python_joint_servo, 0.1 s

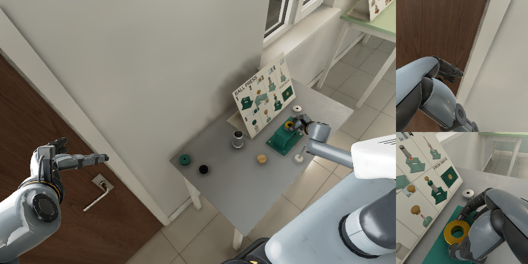R joints -21 43 -13 101 -8 -42 125, 478 -456 133, 54 26 -80, 30 -95 -11, 26, tips 16 17 124, 26 73 125, 6 45 63, -14 42 57. L joints 71 135 -61 114 -50 42 -127, 493 345 682, 41 -62 -66, -81 -59 5, 96, tips 17 13 122, 29 -106 123, 6 -107 125, -18 -107 121. Torso joints 872. Camera 109 230 1102, 52 -24 -82, -55 -83 -10
right.servo_j([-0.364, 0.756, -0.223, 1.757, -0.132, -0.734, 2.181])
right.gripper.move(0.026)
right.move_thumb(0.016, 0.017, 0.124)
right.move_index(0.026, 0.073, 0.125)
right.move_middle(0.006, 0.045, 0.063)
right.move_ring(-0.014, 0.042, 0.057)
left.servo_j([1.241, 2.352, -1.056, 1.998, -0.876, 0.735, -2.215])
left.gripper.move(0.096)
left.move_thumb(0.017, 0.013, 0.122)
left.move_index(0.029, -0.106, 0.123)
left.move_middle(0.006, -0.107, 0.125)
left.move_ring(-0.018, -0.107, 0.121)
torso.move(0.872)

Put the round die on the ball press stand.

right.servo_j([-0.367, 0.725, -0.216, 1.729, -0.182, -0.693, 2.199])
right.gripper.move(0.011)
right.move_thumb(0.022, 0.044, 0.117)
right.move_index(0.024, 0.048, 0.118)
right.move_ring(-0.013, 0.042, 0.057)
left.servo_j([1.237, 2.346, -1.051, 1.995, -0.880, 0.735, -2.210])
left.move_index(0.029, -0.106, 0.124)
